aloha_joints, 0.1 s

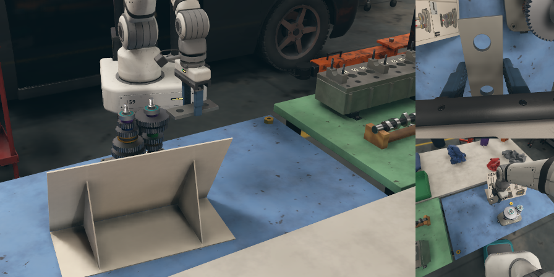R joints -12 20 109 0 51 -97, 533 99 241, 1 0 -100, -94 -33 -1, 49. Torso joints 493. Base. Camera 1887 -135 902, -86 18 -48, 19 98 2
[-0.206, 0.341, 1.908, -0.002, 0.882, -1.701, 0.45, 0.493, 0.000, 0.000, 0.000]

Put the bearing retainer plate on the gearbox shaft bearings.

[-0.110, 0.239, 1.988, -0.007, 0.909, -1.794, 0.29, 0.493, 0.000, 0.000, 0.000]
